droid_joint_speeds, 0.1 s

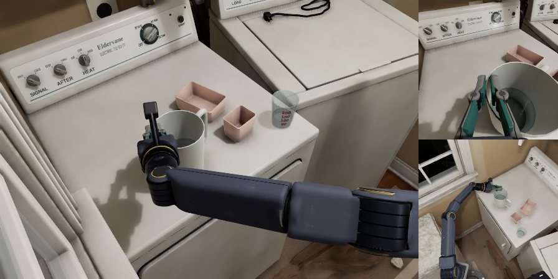R joints -18 68 -42 50 -33 49 -88, 777 -175 1079, 36 -84 -39, -92 -40 0, 7. Camera 568 303 1618, 12 -65 -75, -99 -15 -3

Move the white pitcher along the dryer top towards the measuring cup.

[0.09, 0.16, -0.01, -0.38, 0.14, 0.76, 0.12, 1.00]
